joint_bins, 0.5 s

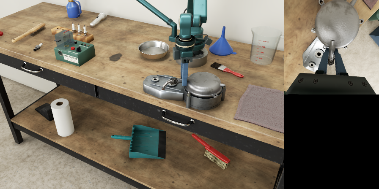R joints -24 30 89 1 61 78, 303 98 85, 0 2 -100, 81 58 2, 17. Camera 1181 468 694, -69 -44 -58, -52 85 -3

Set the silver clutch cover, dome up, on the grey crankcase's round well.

128 129 130 128 125 128 1
